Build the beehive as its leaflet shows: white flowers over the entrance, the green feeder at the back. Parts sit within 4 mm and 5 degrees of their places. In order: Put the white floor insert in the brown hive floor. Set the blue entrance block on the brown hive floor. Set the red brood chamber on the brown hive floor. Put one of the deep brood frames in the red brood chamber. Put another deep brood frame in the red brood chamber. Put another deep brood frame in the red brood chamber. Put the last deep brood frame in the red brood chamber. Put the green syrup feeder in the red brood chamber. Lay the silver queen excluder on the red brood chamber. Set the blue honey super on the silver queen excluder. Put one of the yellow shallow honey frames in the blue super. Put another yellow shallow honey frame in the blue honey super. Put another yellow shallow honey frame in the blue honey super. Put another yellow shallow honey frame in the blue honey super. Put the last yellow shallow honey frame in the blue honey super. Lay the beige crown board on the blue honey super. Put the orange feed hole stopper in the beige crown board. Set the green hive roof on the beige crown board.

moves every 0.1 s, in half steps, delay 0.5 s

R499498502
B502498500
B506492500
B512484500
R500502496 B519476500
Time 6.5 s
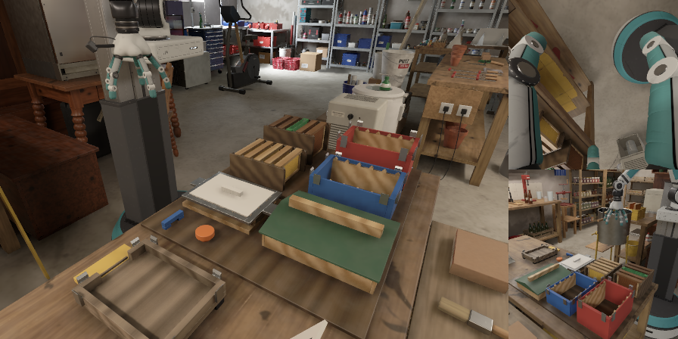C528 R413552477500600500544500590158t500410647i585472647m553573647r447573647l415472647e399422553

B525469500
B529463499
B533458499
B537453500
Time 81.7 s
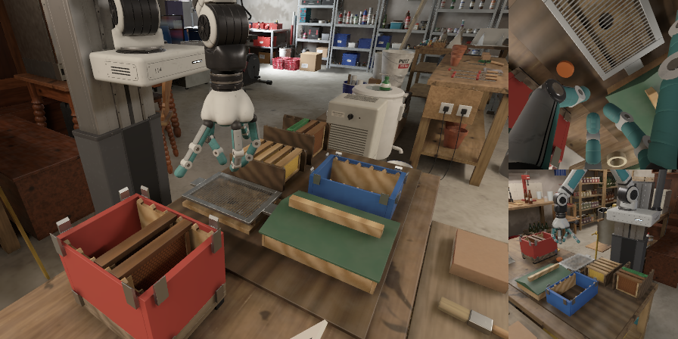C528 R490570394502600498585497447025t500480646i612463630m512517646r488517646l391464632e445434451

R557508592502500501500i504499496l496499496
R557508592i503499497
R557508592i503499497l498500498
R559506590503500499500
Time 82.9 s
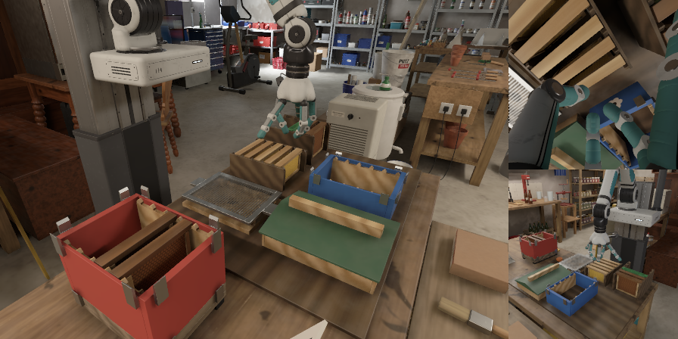C528 R529576456500600499585500447026t500478647i612464630m513517647r487517647l387464629e466434476

R549506579
R536504559
R523502538
R510498518
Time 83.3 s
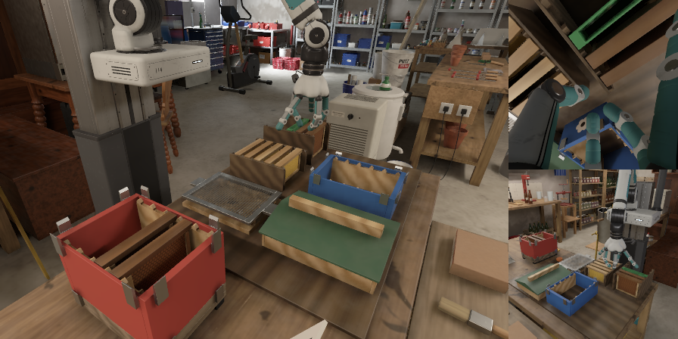C528 R542578476499600500584501446027t500478647i612464630m513517647r487517647l387464629e474439485

hold
hold
hold
R497510498502500501500
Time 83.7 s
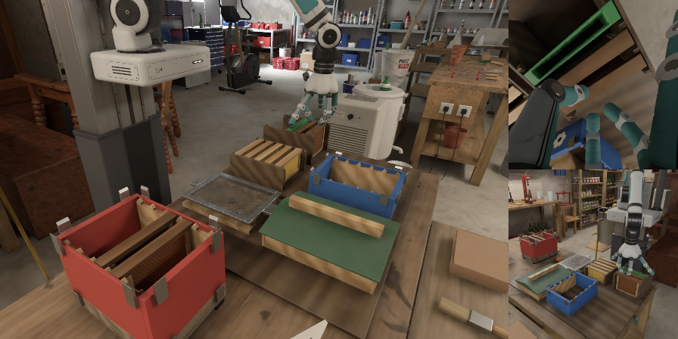C528 R551579492498600500584502446027t500478647i612464630m513517647r487517647l387464629e480444493

R498522496
R498522496
R497516498500498500500
R497512498
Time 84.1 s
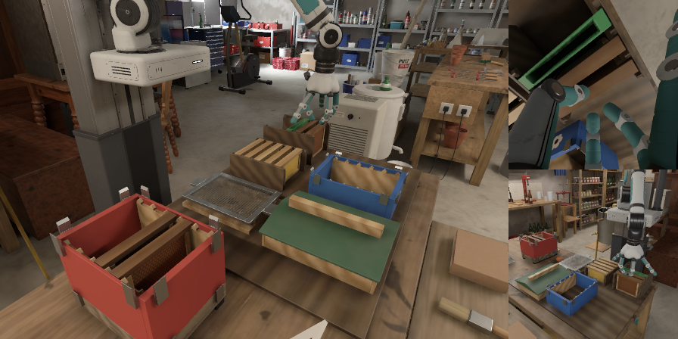C528 R552579493499600501584501446027t500478647i612464630m513517647r487517647l387464629e480445494

R498512499
R498512499
R496512500
R496506500
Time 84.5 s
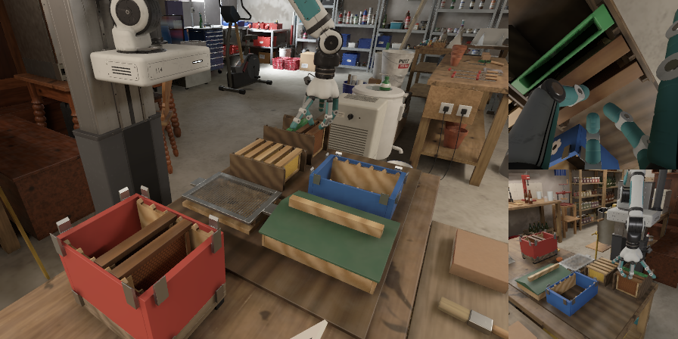C528 R552584493498600502585503447027t500478647i612464630m513517647r487517647l387464629e482447494

R496502500
Ri501499499m498498500r501499500
Rm497495500r503496500
Rm496495500
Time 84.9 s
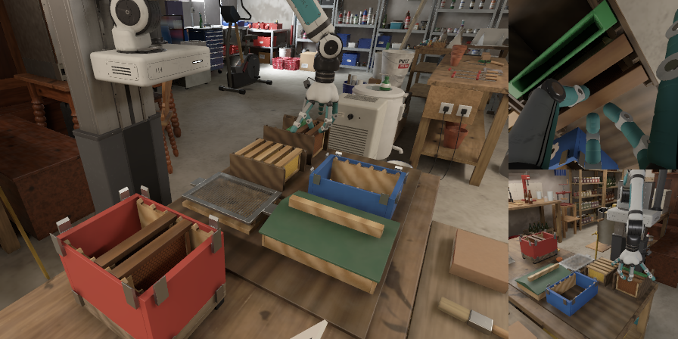C528 R553587492498600501585503447026t500479646i612464630m513517647r487517647l387464629e484449494

Rr503496500
Rt500501500m498498498r501499499
Rt500505498i499501501m497495496r503497497l503500503
Rt500509496i495502504m496493495r504494496l505501504
Rt500509495i493502506m496492495r504493495l506502505
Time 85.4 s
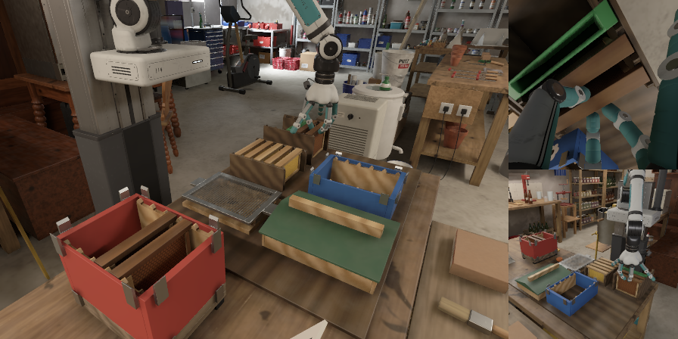C528 R552587492498600502585503447021t500480646i612463630m510514647r489515647l387464629e484449494

Rt500509495i494502505m496491495l506502505
Ri494502505r503493496l506502505
Ri494502505l506502505
Ri494502504l506502504
Ri494502504m497491496l506502504
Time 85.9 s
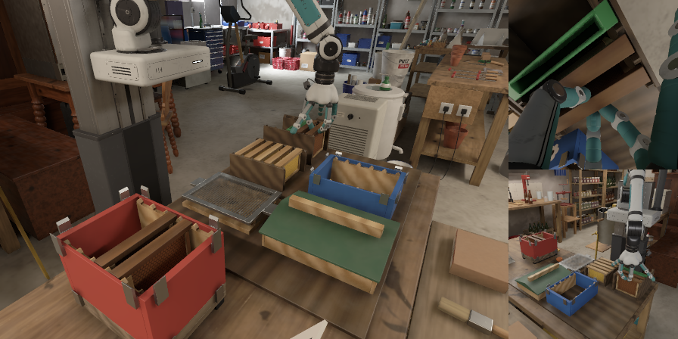C528 R552587492498600502585503447018t500481646i611464631m509513646r491514646l389464631e484450494

Ri496501502r502493497l506502504
R498488499i495502503l507502504
R498474499i495502503l507502504
R498458499i495502503l506502503
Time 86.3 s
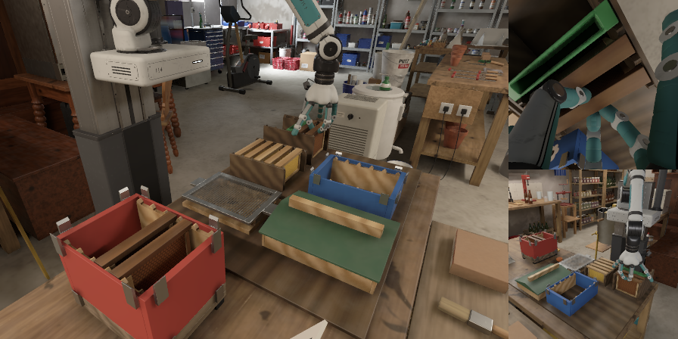C528 R552587493498600501585503447017t500482645i604466637m508513646r491513645l396466637e484450494

R496444500i496501502l505502503
R497434501
R498430499
R498428499i498501501m498491496r502493497
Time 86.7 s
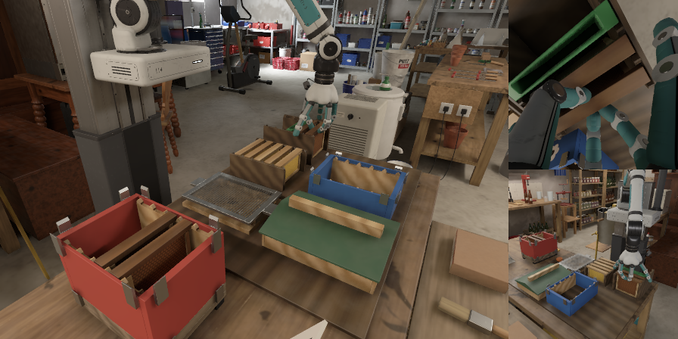C528 R552587492498600501585503447017t500482645i597468641m509513646r491513645l403469641e484449494

R495426497
R489422491
R481420478
R463436455t500510495i498500500r501493496
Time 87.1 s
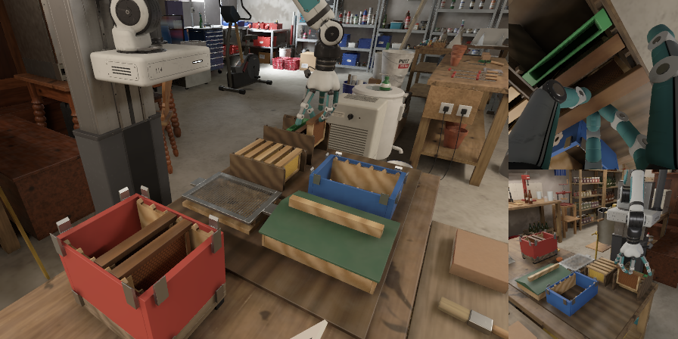C528 R552576493498600501585502447017t500482645i592470644m508513646r491513646l409471645e479443494

R445458431
R433478419
R433488416
R433492416498500499500
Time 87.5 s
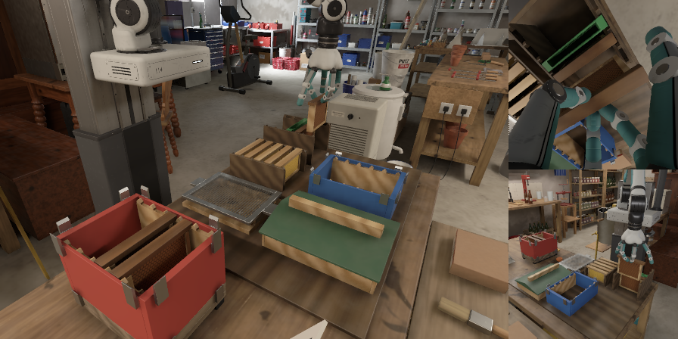C528 R551557491498600501585502447017t500482645i591471645m509513646r491513646l410471645e468433493

R431494415
R431494415m499491496r500493498
R431492415
R431492415
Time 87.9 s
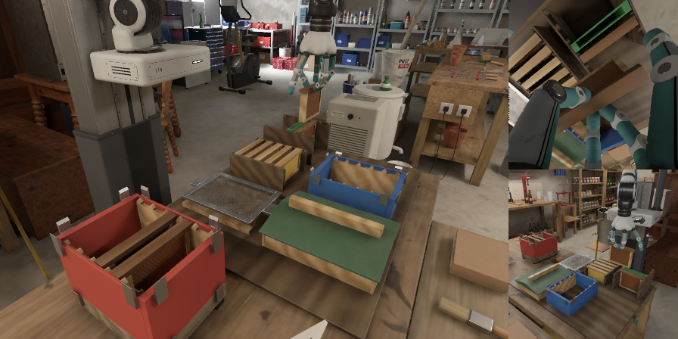C528 R541550478498600502585502447017t500481645i589471645m509513646r491513645l410471645e460428489

R431492415
R431492415
R433492416498500499500
R432494418
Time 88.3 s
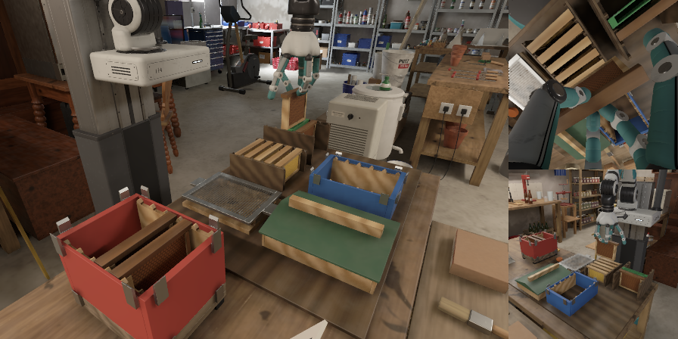C528 R525548457499600501585501447017t500481645i589471645m509513646r490513646l410471645e449422482

R430492417
R431492415
R433492416497500501500
R433494416
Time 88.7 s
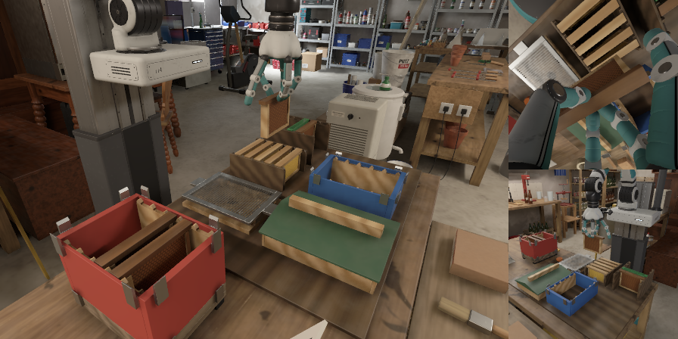C528 R513547441499600501585501447017t500481645i589471645m509513646r490513646l410471645e443421479

R431492415
R431492415
R433492416
R432494418498500499500
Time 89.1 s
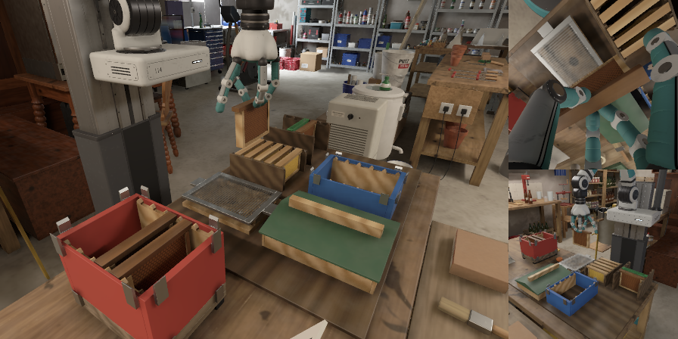C528 R498546422500600501585501447017t500481645i589471645m509513646r490513646l410471645e438420474

R432492418m500490496
R433492416
R434494417
R432496418
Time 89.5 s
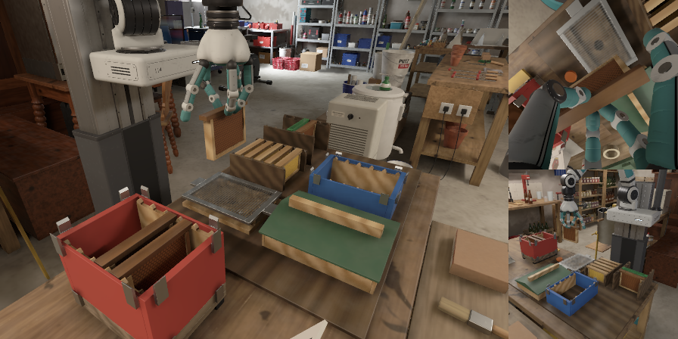C528 R482545400500600501585500447017t500481645i589471645m509513646r490513646l410471645e433422466

R432498418
R432498418
R433500419498500499500
R439508425
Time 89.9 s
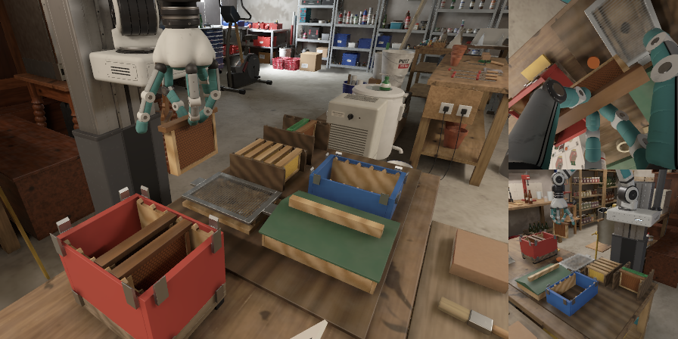C528 R469543384501600501585499447017t500481646i589471645m509512646r490513646l410471645e431424459

R446516436497500501500
R463524457
R481526478t500511494r499493497
R493516493
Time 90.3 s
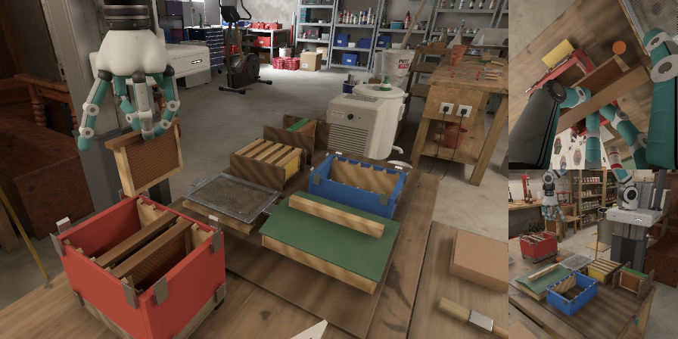C528 R455543365501600501585499447017t500481646i589471645m509512646r490513646l410471645e428429449

hold
R500496504
hold
hold
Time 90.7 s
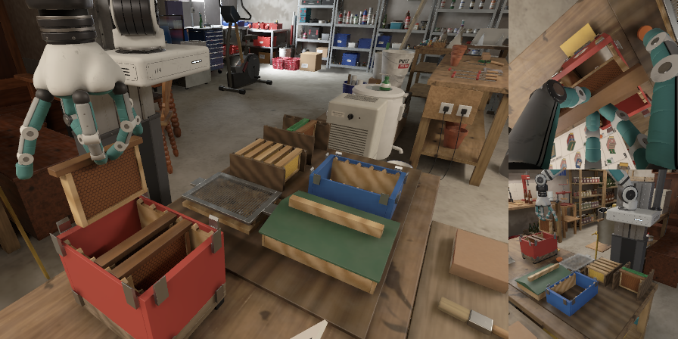C528 R444547351502600500585499448017t500481646i589471645m510512646r490513646l410471645e425436439

hold
R501498506
R502496508
hold
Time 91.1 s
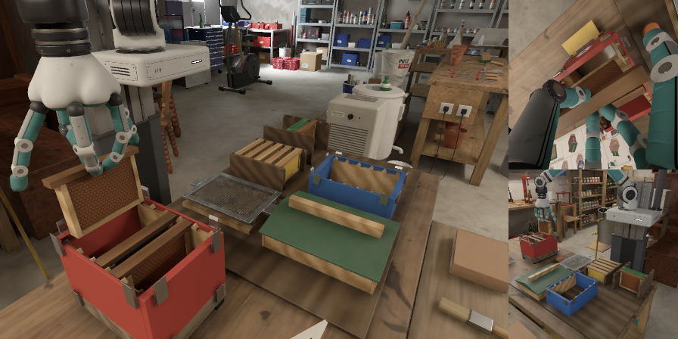C528 R443549349501600500585499448017t500481646i589471645m509512646r490513646l410471645e425437437

hold
R499498502
hold
R499502502500502500500
R499512502504504505500
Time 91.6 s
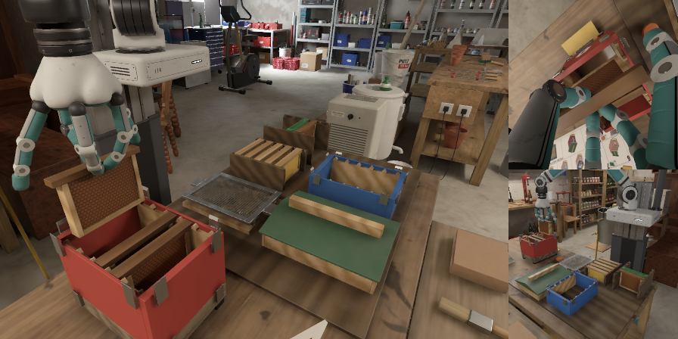C528 R443549350501600500585499448017t500481646i589471645m509512646r490513646l410471645e425437438

R502526501506504506500
R502538501504502505500
R499546502m500491496r498493498
R498552503
R498552503
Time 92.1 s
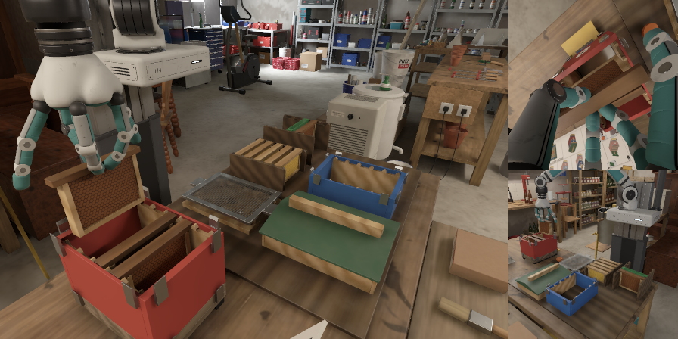C528 R443550350501600500585499447017t500481646i589471645m509512646r490513646l410471645e425437437

R498554503
R500550504
R500538504
R498528503
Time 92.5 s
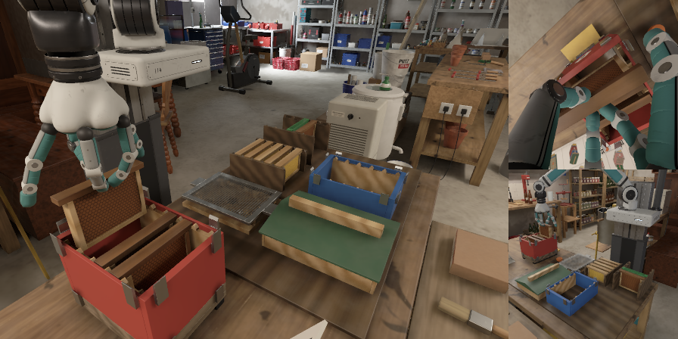C528 R443558350498600503584504446017t500481646i589471645m509512646r490512646l410471645e427442433

R499520502
R499516502
R501514503
R501512503
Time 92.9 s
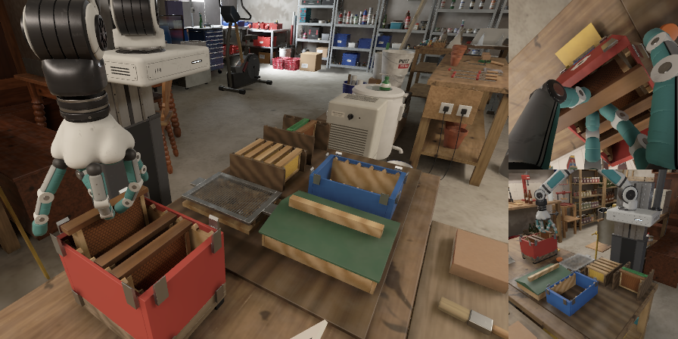C528 R443570350498600503584504446017t500481646i589471645m509512646r490513646l410471645e428447428

hold
R498504503t500512494i497501502l504501502
hold
hold
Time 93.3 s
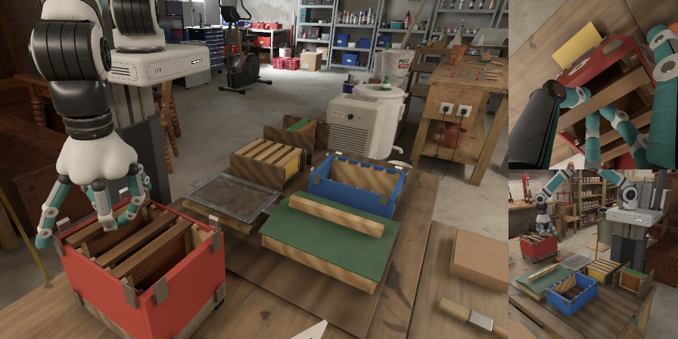C528 R443576350498600503584504446017t500481646i592470643m509512646r490513646l408470644e428450426

R501504503t500507496i497500501m500495498r499496498l503501501
R502504501t500501500i499500500m500499500r500499500l501500500
Rt500499500m500501500r499500500l500500501
R503502502m501501500r499501500l501501501
R503500502t500499500l501501501
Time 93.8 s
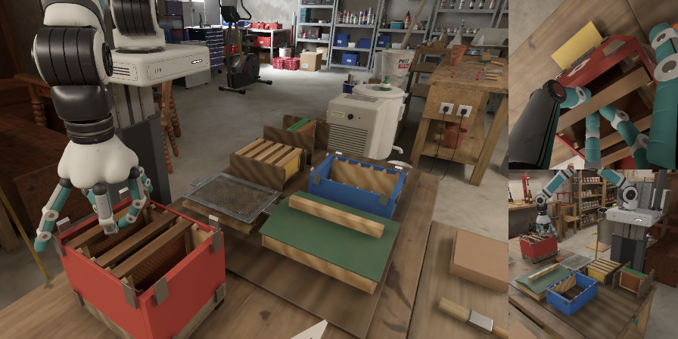C528 R443577350497600502584504446017t500481646i594470642m509512646r490513646l406470643e428450426

R502494501t500499500m502501500r499501500l501501501
R501478503t500496500m503503500r497504500l502501501
R502460504t500492500i504499498m505507500r495506500l495498497
R507440514i512496493m504507500r496506500l489496492
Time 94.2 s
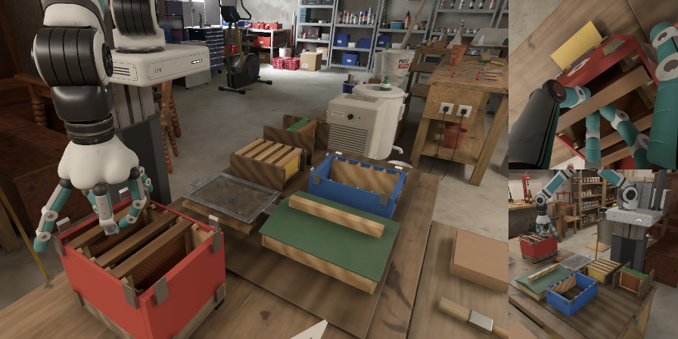C528 R444577349497600503584504446019t500480646i595469641m509513647r490513646l404469642e428451426

R517432530t500501501i519494487m500502501r500501501l482494487
R536450554t500503500i514495490m498498500r502499500l487496490
R551478576t500507498i505498496m495494498r504495498l495498496
R559498586t500501500i503499497m499499500r501499500l497499497
